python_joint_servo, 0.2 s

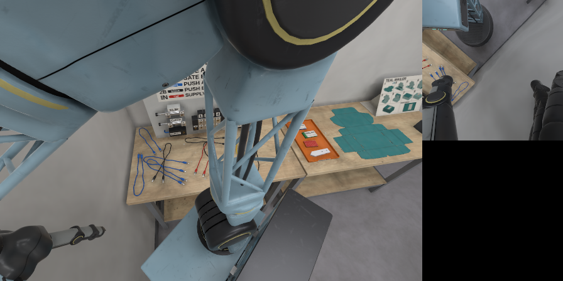R joints -60 -6 -3 129 -1 58 -34, 283 330 542, -1 -1 -100, 0 100 -1, 152, tips 0 -93 176, 30 121 160, 0 90 178, -30 104 173. Torso joints 772. Base. Head -51 50. Camera -12 142 1039, 41 -49 -77, -77 -63 0
arm.servo_j([-1.039, -0.098, -0.055, 2.244, -0.010, 1.012, -0.585])
arm.gripper.move(0.152)
arm.move_thumb(0.000, -0.093, 0.176)
arm.move_index(0.030, 0.121, 0.160)
arm.move_middle(0.000, 0.090, 0.178)
arm.move_ring(-0.030, 0.104, 0.173)
torso.move(0.772)
base.move(0.000, 0.000, 0.000)
head.move(-0.885, 0.877)

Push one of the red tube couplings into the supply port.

arm.servo_j([-1.038, -0.094, -0.058, 2.237, -0.005, 1.000, -0.587])
arm.move_thumb(0.000, -0.092, 0.176)
arm.move_index(0.030, 0.124, 0.157)
arm.move_ring(-0.030, 0.135, 0.146)
base.move(-0.002, 0.000, -0.023)
